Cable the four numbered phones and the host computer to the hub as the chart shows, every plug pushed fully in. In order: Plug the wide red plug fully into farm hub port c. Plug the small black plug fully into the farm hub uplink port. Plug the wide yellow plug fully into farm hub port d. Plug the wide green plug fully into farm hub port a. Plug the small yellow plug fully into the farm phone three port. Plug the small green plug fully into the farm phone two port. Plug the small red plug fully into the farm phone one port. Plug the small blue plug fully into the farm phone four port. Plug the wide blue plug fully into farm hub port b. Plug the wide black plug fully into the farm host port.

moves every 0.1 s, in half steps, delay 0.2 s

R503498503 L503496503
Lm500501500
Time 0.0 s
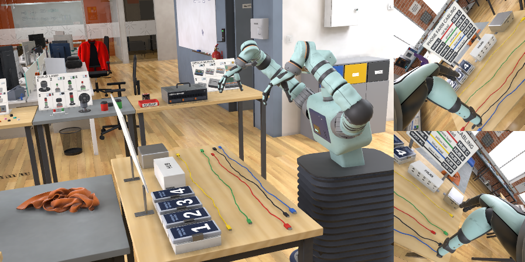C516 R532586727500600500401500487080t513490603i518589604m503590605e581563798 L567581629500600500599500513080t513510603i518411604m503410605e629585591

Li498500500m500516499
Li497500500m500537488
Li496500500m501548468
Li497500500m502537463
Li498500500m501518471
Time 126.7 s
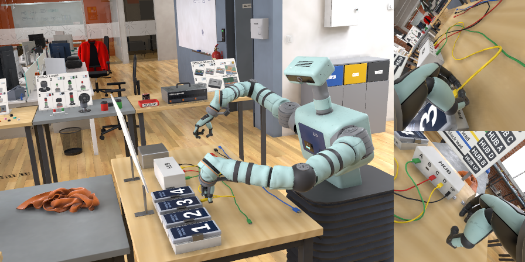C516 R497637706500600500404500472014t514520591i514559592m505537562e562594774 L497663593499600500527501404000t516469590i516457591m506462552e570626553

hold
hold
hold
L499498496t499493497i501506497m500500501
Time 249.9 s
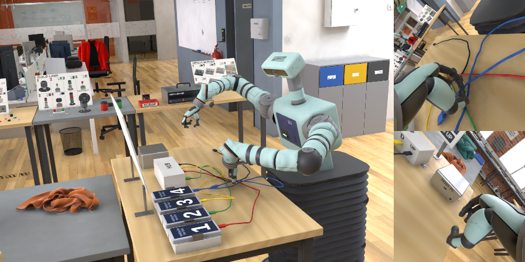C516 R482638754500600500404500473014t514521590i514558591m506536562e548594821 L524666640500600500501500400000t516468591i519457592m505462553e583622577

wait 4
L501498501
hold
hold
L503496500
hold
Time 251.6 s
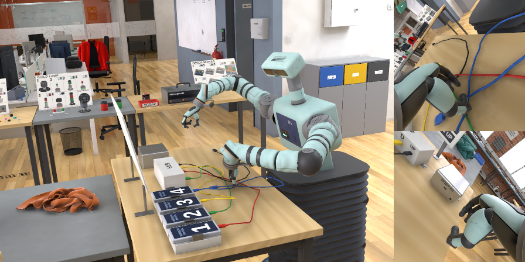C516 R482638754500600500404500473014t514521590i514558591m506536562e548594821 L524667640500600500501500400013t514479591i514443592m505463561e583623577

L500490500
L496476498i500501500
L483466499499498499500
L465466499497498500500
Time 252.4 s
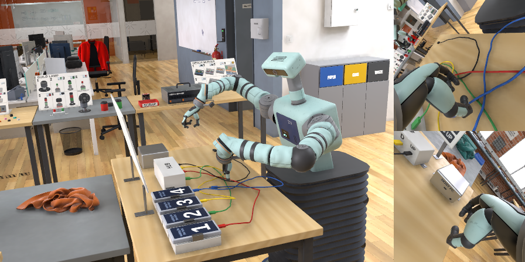C516 R482638754500600500404500473014t514521590i514558591m506536562e548594821 L517660640501600499503499400015t514481591i514441592m505464562e577620581

L457494500497494503500
L470496500497496503500
L482496500
hold
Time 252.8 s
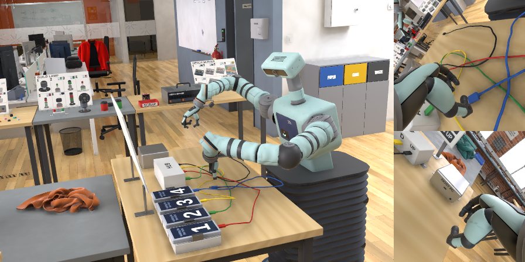C516 R482638754500600500404500473014t514521590i514558591m506536562e548594821 L504659640501600496507496400015t514481591i514441592m505464562e568619587

hold
hold
L509508498500508500500t500499500i500502500
L516520497500518500500t500496499i500504499m500500498
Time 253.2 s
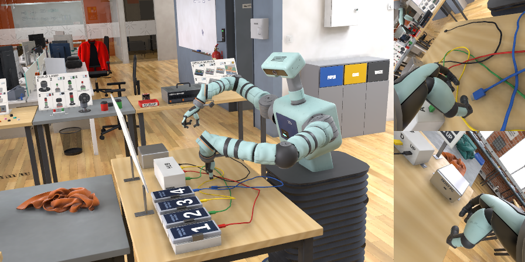C516 R482638754500600500404500473014t514521590i514558591m506536562e549594821 L501659640501600495508495400015t514481591i514441592m505464562e566619589

L517526495499522501500t500499500i500501500m500499500
L517530495499522501500
L516530497500518500500m500500501
L511530498500512500500
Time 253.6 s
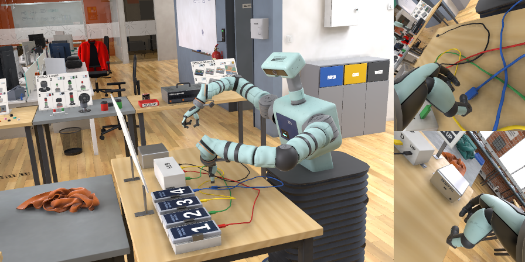C516 R482638754500600500404500473014t514521590i514558591m506536562e548594821 L504664639500600494495494400012t514478590i514443591m505463562e566622589

L506524497
L504518499
hold
L503500500
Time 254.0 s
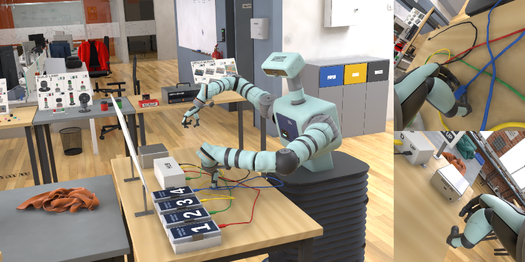C516 R482638754500600500404500473014t514521590i514558591m506536562e548594821 L505671639499600494487494401014t514479591i514442592m505463562e566626589

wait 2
Lt501495500i501504501
hold
Li500504501
Lt500497500i500504501
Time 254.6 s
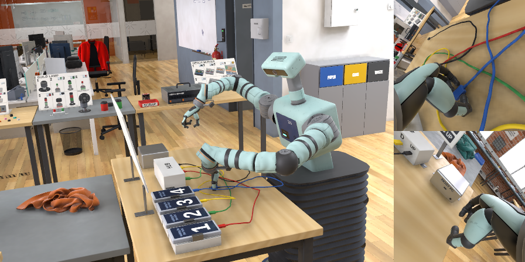C516 R482638754500600500404500473014t514521590i514558591m506536562e548594821 L505671639499600495487495401011t514478591i515445591m505464562e566626589

Li500504501
Li500503500
Lt500499498i500503498m500500499
Lt501495496i501506496m500500497
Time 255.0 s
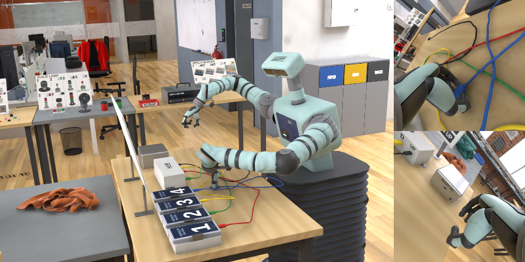C516 R482638754500600500404500473014t514521590i514558591m506536562e548594821 L506671639499600495487495401006t514474591i515448592m505464562e566626589

Lt501491495i502509495
Lm500500497
Lt501491497i502510496m500500497
hold
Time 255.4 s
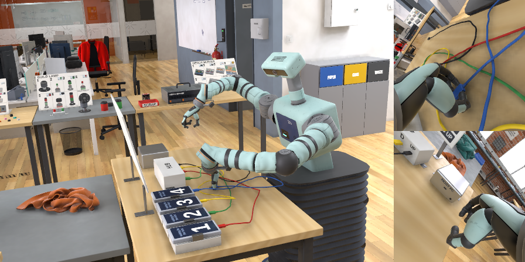C516 R482638754500600500404500473014t514521590i514558591m506536562e548594821 L505671639499600495487495401004t515473589i515449590m505463560e566626589

Lm500500497
L501498499
hold
L503496497t501490496i502511494m500500498
L503486500t501486493i502514491m500500498
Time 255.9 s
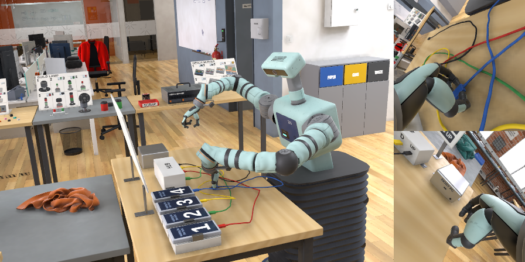C516 R482638754500600500404500473014t514521590i514558591m506536562e548594821 L505671639499600495487494401004t515473589i516450591m505463556e566626589

L501472501i501515491
L498458513500496500500t502485493i500516490m500499498
L493448525497488500500
L483442544494480500500
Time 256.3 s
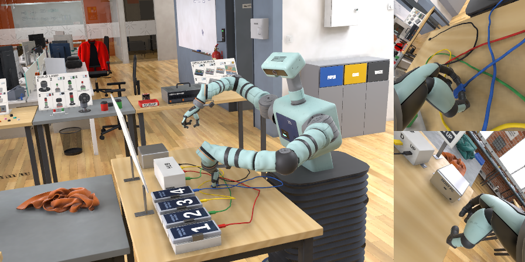C516 R482638754501600500404500473014t514521590i514558591m506536562e548594821 L505668639499600494488494401003t514472589i517450592m505463554e566625589

L475444562494472500500
L468452572493468501500
L463466573493466501500
L461496556494472500500
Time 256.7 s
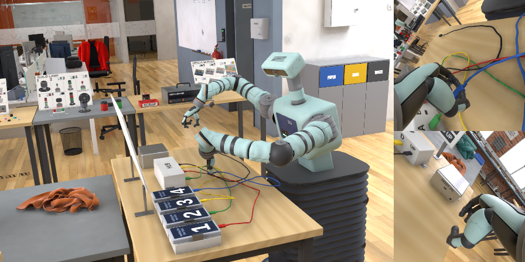C516 R482638754500600500404500473014t514521590i514558591m506536562e548594821 L501657648501600491502491400003t515472589i515450592m505462553e561618593

L460524533496482501500
L468534512499490501500
L483534499t502486495i504516489
L493520495
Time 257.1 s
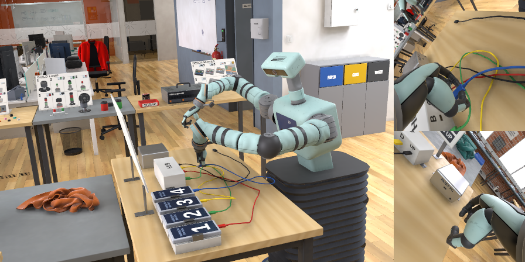C516 R482638754500600500404500473014t514521590i514558591m506536562e548594821 L492656660504599486522486403003t515472589i515450592m505462553e554615603

hold
hold
hold
L495500497500504503500
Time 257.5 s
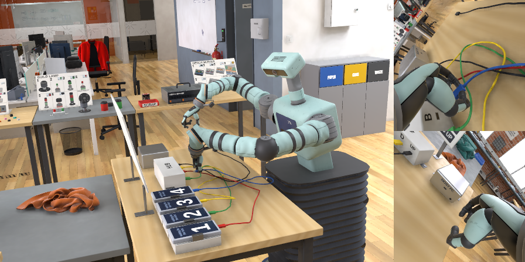C516 R482638754500600500404500473014t514521590i514558591m506536562e549594821 L489661660504599486523486404003t515472589i515450592m505462553e552618605

L485502492500508503500
L475502490500510500500i504517488
L469500490500510500500
L472500490501508501500
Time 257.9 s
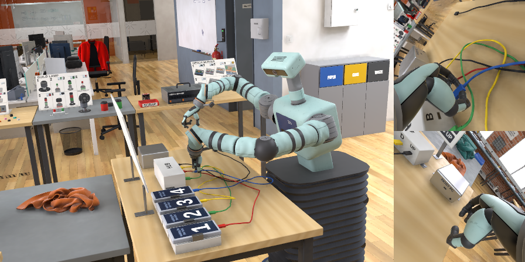C516 R482638754500600500404500473014t514521590i514558591m506536562e549594821 L488661660502599486520486403003t516472590i515450592m505462553e552619606

L479498492500506503500
L486498494
L490498495
hold
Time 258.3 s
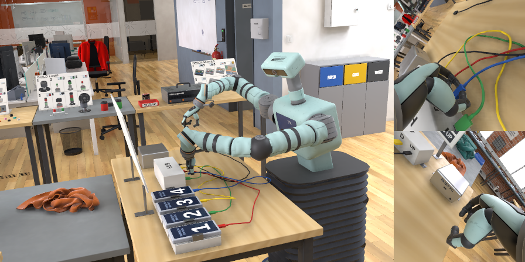C516 R482638754501600500404500473014t514521590i514558591m506536562e549594821 L481662658502599486514486402003t516472590i515450592m505462553e548619612

L500496497t501486494
Li504517487
hold
L506496500
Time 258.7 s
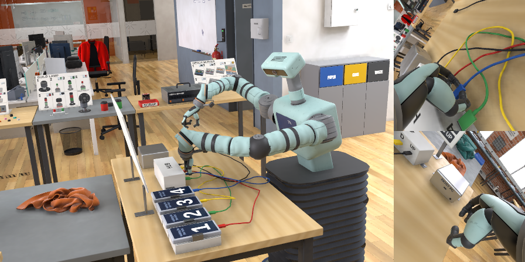C516 R482638754500600500404500473014t514521590i514558591m506536562e549594821 L479662657501599486514486402003t516472590i515450592m505462553e547619614

L511488501
L520480501
L527468497501502499500
L535462491503504497500
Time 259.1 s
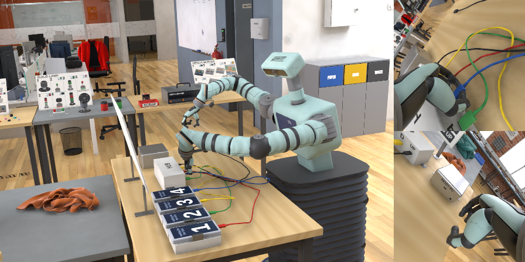C516 R482638754501600500404500473014t514521590i514558591m506536562e549594821 L480661657501599486514486402003t516472590i515450592m505462553e548619613

L542468478504508499500
L549480467506512500500e528494453
L552496459506512500500
L552510456506512497500
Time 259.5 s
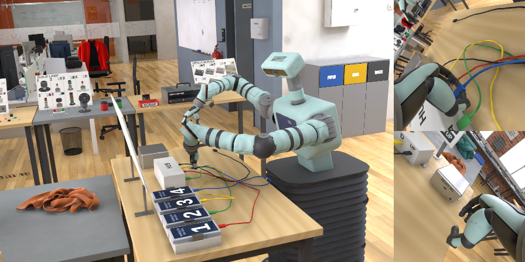C516 R482638754500600500404500473014t514521590i514558591m506536562e549594821 L487655655501599487511487401003t516472590i515450592m505462553e551616606

L551516457506512497500
L549520459506512497500
L542526463506510497500
L531532469504508499500t500486495
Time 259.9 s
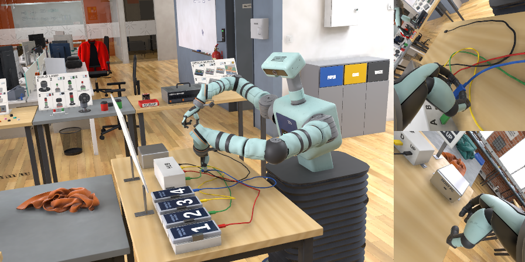C516 R482638754500600500404500473014t514521590i514558591m506536562e549594821 L497657647499600491502491400003t516472590i515450592m505462553e560618595

L518536478
L509536486
L506532492499500499500
L503524495
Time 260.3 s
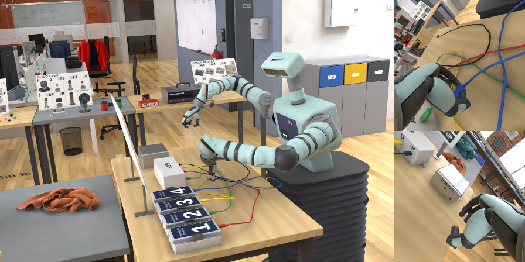C516 R482638754500600500404500473014t514521590i514558591m506536562e549594821 L504664640499600494496494400004t515473590i515450592m505462553e566623589

L503516495
L504510496
L503506497
hold
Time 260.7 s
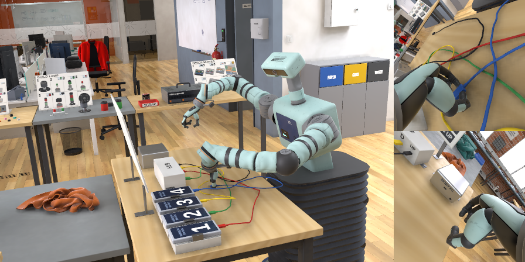C516 R482638754500600500404500473014t514521590i514558591m506536562e548594821 L504670639500600494496494400004t515473590i515450592m505462553e567626589

hold
Lt501489495i503514490
L500498500t500496499i501505497
L501498499500500503500t500501500i500499500
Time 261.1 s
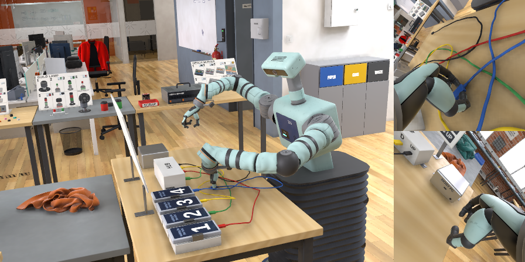C516 R482638754500600500404500473014t514521590i514558591m506536562e548594821 L505671639500600494496494400004t515473591i515450592m505462553e567627589

Lt500501500
L504498499500500500500t500502500i500498500
Lt500502500i500497500
Lt499505500i499494500m500500501
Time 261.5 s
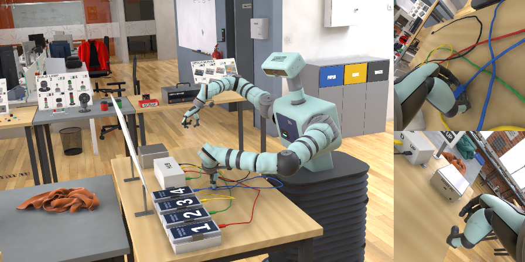C516 R482638754500600500404500473014t514521590i514558591m506536562e548594821 L504671638499600494496494400007t515475591i515449592m505462553e567627588

Li499493500m500501505
Lt500502499
Lt500499499i499496500m500500505
Lt500497500i500501501m500500506
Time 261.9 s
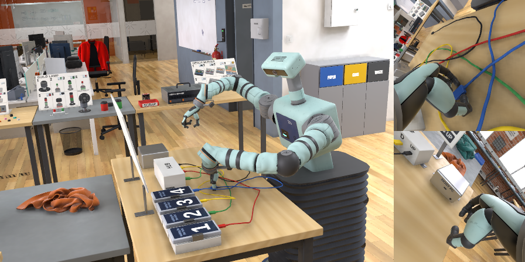C516 R482638754500600500404500473014t514521590i514558591m506536562e548594821 L505671638500600494496494400013t514479591i515443591m505463555e567627588

L503496500t500495500i500504500
hold
L503498500i500505500
Lt500498500i500505500
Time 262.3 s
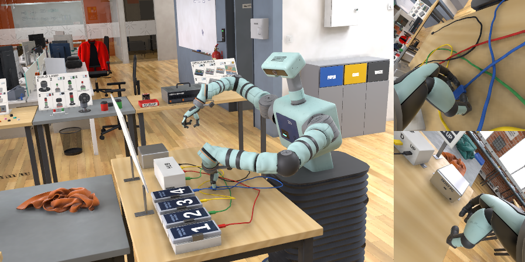C516 R482638754500600500404500473014t514521590i514558591m506536562e548594821 L505671638500600494496494400010t514476590i514444592m505464562e567627588

hold
Lt500502500i500501500
Lt501498498i501503498m500500499
Lt501494497i502507496m500500497
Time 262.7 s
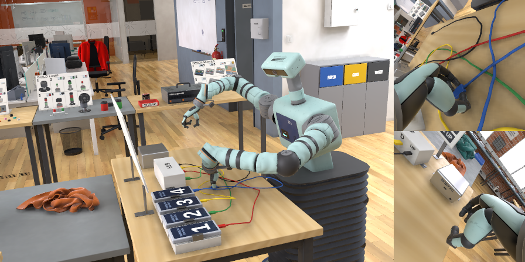C516 R482638754500600500404500473014t514521590i514558591m506536562e548594821 L505671639500600494496494400006t514474591i515448592m505464562e567627588

Lt501490496i502509495
Lm500500497
Lt501490496i501510495m500500497
hold
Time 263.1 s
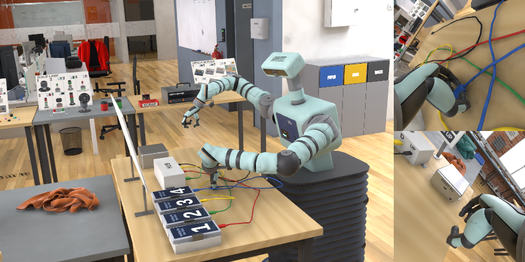C516 R482638754500600500404500473014t514521590i514558591m506536562e548594821 L505671639500600494496494400005t515474590i516449591m505463559e567627588

Lm500500497
hold
L503494500t501489495i503512494m500500498
L503484500t501485492i503515491m500500498
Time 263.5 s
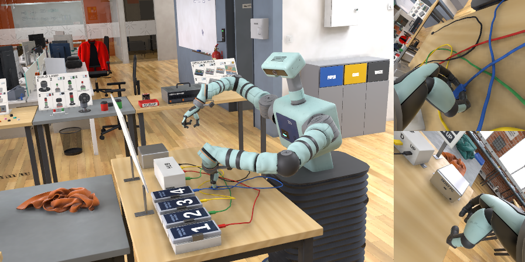C516 R482638754500600500404500473014t514521590i514558591m506536562e548594821 L505671639500600494496494400005t515473590i515449591m505463556e567627588

L501472501
L498458513499496501500t501484492i500516490m500499498
L493448525499490501500t502484492
L485446543497484503500
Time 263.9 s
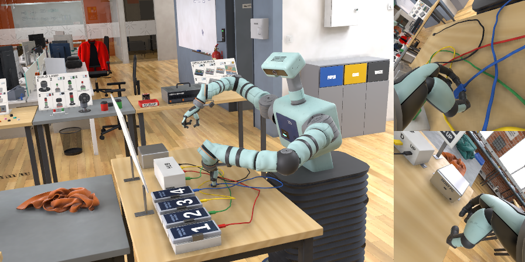C516 R482638754500600500404500473014t514521590i514558591m506536562e548594821 L505667639500600494496494400004t515473590i517449592m505463554e567625588

L475448562496478504500
L467454577496474504500
L462466577496474504500
L460498554496478504500
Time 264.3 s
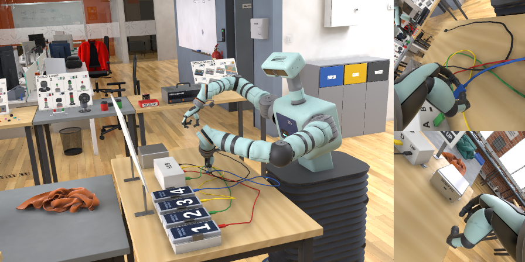C516 R482638754500600500404500473014t514521590i514558591m506536562e548594821 L500656650499600490510491401005t515473590i515449592m505462553e563619592

L463528531498486504500e473510535
L473536508500494503500
L483530496
L493516495
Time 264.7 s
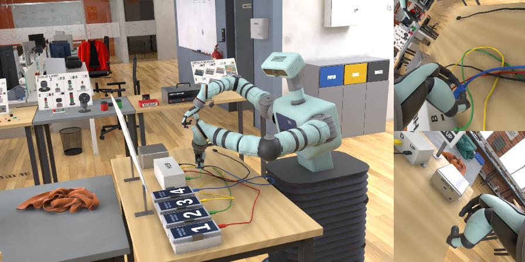C516 R482638754501600500404500473014t514521590i514558591m506536562e548594821 L491658661499599488524488404005t515473590i515449592m505462553e555617601

L501504499
hold
hold
hold
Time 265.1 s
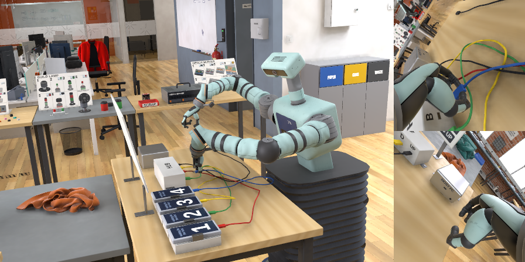C516 R482638754500600500404500473014t514521590i514558591m506536562e549594821 L489661660498599488524488404005t515473590i515449592m505462553e554619603

hold
hold
L503498497
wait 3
L495498497501500501500
L485498495503502503500
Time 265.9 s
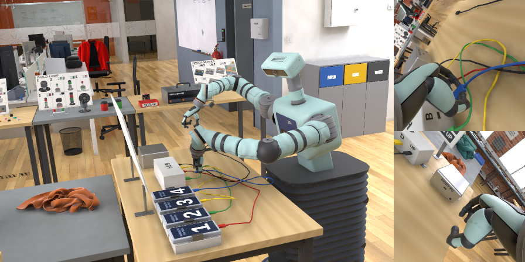C516 R482638754500600500404500473014t514521590i514558591m506536562e549594821 L489661660498599488524488404005t515473590i515449592m505462553e554619602

L476500492505502503500
L469502490505502503500
L471500491
L478498493503500503500
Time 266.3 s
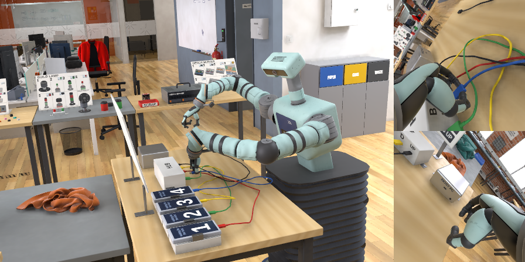C516 R482638754500600500404500473014t514521590i514558591m506536562e549594821 L485662659497599490523491403005t515473590i515449592m505462553e553621604

L483496493
L490496495
L497496497
hold
